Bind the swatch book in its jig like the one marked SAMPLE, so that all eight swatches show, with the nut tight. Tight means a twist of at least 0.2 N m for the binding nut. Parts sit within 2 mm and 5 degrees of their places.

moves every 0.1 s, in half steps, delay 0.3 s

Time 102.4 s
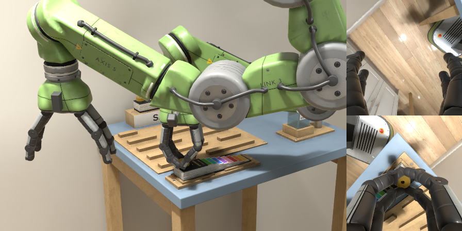C519 R504617506500600500406500535000t519495646i518506646m482506646r482496646e576583508 L449594469499600508599502486126t518574647i518426647m482426647r482574647e519560444

Rt499505498i500493497m500488495r500510496
R503498500500494500500i500492496r500511495
R503498500500476500500t499501498i500496497m500492496r500506496
R503500500500452500500t499494500i500503500m500501499r500497499
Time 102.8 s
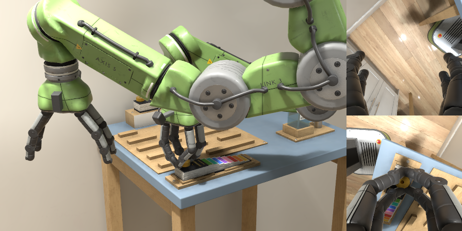C519 R504617506500600500421500562000t519498645i518505645m482506646r482496646e576583508 L450594470499600508599502486126t518574647i518426647m482426647r482574647e519560444

R503500500500422500500t499488501i500509502m500507500r500491500
R503498500500400500500t500487503i500510503m500508501r500492501
R504500501500390500500t499488503i500507502r500492502
R506500502500388500500t499489503r500493502
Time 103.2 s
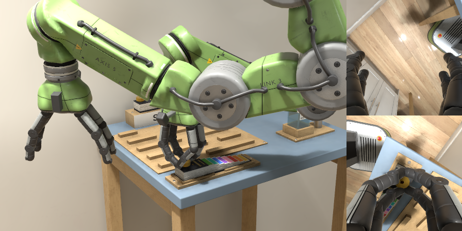C519 R504617506500600500412500547000t519497644i518505644m482506646r482493646e576582508 L449594470499600508599502486126t518574647i518426647m482426647r482574647e519560444

R504498501499388502500i500501500r500495501
R502498501499388502500t500501500m500501500r500499500
R502498501500388500500r500501500
R503500500500388500500t500504499
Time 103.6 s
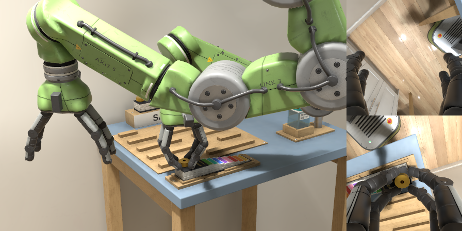C519 R504617506501600500404501473015t518484647i518514647m482514647r482485647e577580508 L450594469499600508599502486126t518574647i518426647m482426647r482574647e519560444

R503498500500388500500
R503498500500388500500
R503498500499388502500
R503500500499388502500
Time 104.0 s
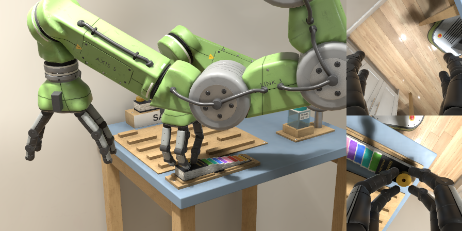C519 R504617506500600500454500411014t518484647i518515647m482514647r482485647e578577508 L450594470499600508599502486126t518574647i518426647m482426647r482574647e519560444

R503500500500388500500
R502498501500388500500
R502498501499390502500
R503498500499388502500
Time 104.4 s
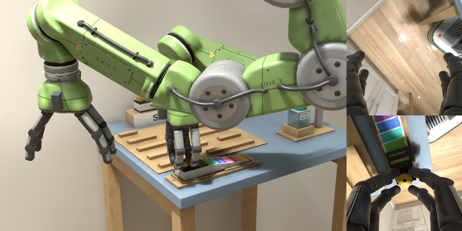C519 R504617506500600500534500406014t518485647i518515647m482514647r482485647e578574508 L450594469499600508599502486126t518574647i518426647m482426647r482574647e519560444

R504498501502388501500
R504500501502388501500
R503500500499388502500
R503498500499388502500
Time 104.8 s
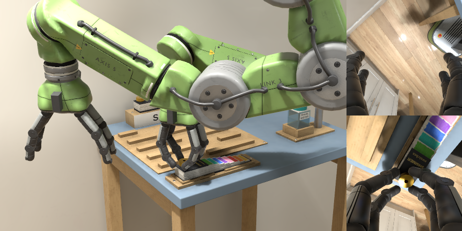C519 R504617506500600500592499460014t518485647i518515647m482514647r482485647e579571508 L450594469499600508599502486126t518574647i518426647m482426647r482574647e519560444

R502498501500388500500
R502498501500390500500
R503498500500390500500
R503498500499388502500
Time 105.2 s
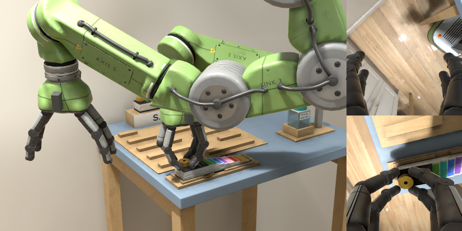C519 R504617506500600500592500540014t518485647i518515647m482515647r482485647e580567508 L450594469499600508599502486126t518574647i518426647m482426647r482574647e519560444

R503500500499388502500
R503500502500388500500
R503498500500388500500
R503498500500396500500
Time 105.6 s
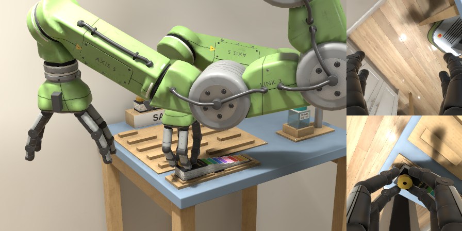C519 R504617506500600500534500594014t518485647i518515647m482515647r482485647e580564508 L450594470499600508599502486126t518574647i518426647m482426647r482574647e519560444

R503498500499434502500e502484501
R502498501499474502500
hold
hold
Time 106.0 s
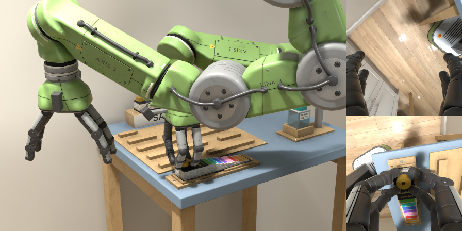C519 R504617506501600500457500590014t518485647i518515647m482515647r482485647e581560508 L450594469499600508599502486126t518574647i518426647m482426647r482574647e519560444

R503498500500504500500t500503500i500496500m500497500r500504500
R503498500500510500500t500505500i500494500m500494500r500506500
R503498500500526500500t500505500r500506500
R502500501500544500500t500505500i500494500m500494500r500504499
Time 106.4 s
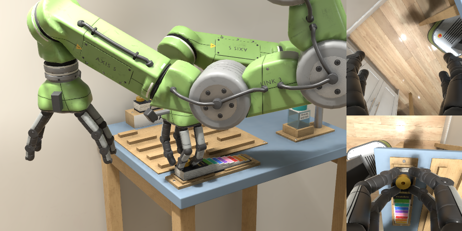C519 R504617506500600500446500584014t518485647i518515647m482515647r482485647e581559509 L450594470499600508599502486126t518574647i518426647m482426647r482574647e519560444

R502500501500572500500t500505500i500494500m500499500r500501499
R503500500500598500500t500505500
R503498500500610500500t500504498i500494497m500493497r500508497
R501498498500612500500t500507496i500488494m500486494r500514495
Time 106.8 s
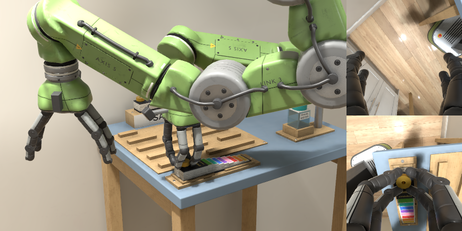C519 R504617506500600500463500593002t518491647i518509647m482510647r482490647e581560509 L450594469499600508599502486126t518574647i518426647m482426647r482574647e519560444

R500498500501612498500t500511494i500483490m500481491r500518492
R502498501500612500500m500483492
R502498501502612501500
R500498500502612501500i500485492m500483492
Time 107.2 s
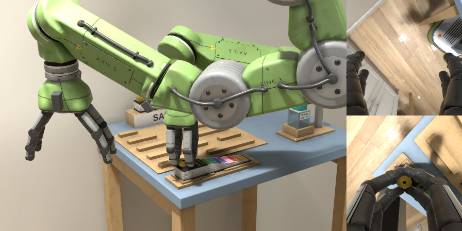C519 R504617506500600500527500596000t518493647i518506647m482508647r482493646e581563509 L450594470499600508599502486126t518574647i518426647m482426647r482574647e519560444

R501498498500612500500
R503498500500612500500
R502498501500612500500
R500500500500612500500
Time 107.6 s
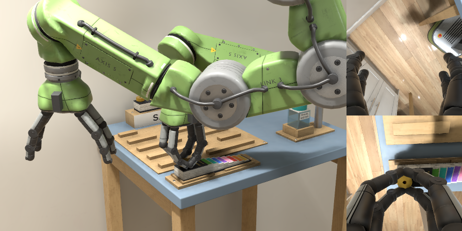C519 R504617506500600500593500537000t518494646i518505646m482507646r482496645e580567508 L450594469499600508599502486126t518574647i518426647m482426647r482574647e519560444

R503500500500612500500
R503498500500612500500
R501498498500612500500
R500498500498612499500
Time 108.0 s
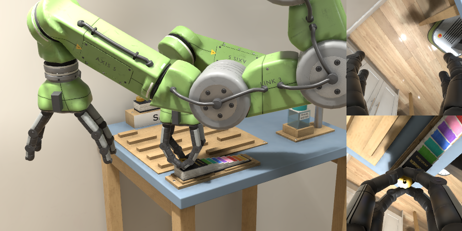C519 R504617506500600500595500467000t518494646i518505646m482507646r482496645e580571508 L450594470499600508599502486126t518574647i518426647m482426647r482574647e519560444

R501498498498612499500
R501498498500612500500
R501498498500612500500
R502500501500612500500
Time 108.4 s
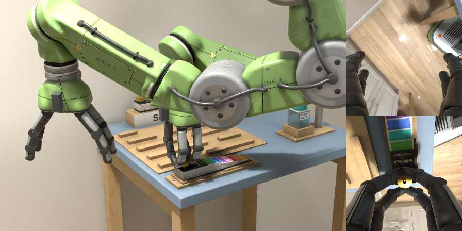C519 R504617506500600500531500405000t518494646i518505646m482507646r482496645e579574508 L450594470499600508599502486126t518574647i518426647m482426647r482574647e519560444

R500500500500612500500
R500498500500612500500
R500498500500612500500
R502498501500612500500
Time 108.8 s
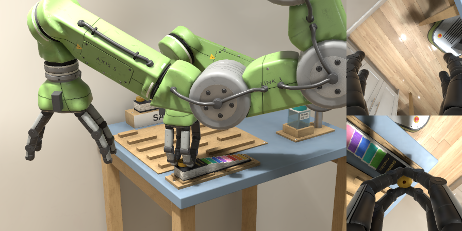C519 R504617506500600500452500412000t518494646i518505646m482506646r482496645e578578508 L450594470499600508599502486126t518574647i518426647m482426647r482574647e519560444

R502500501500612500500
R500500500500612500500
R500498500500612500500
R503498500500604500500
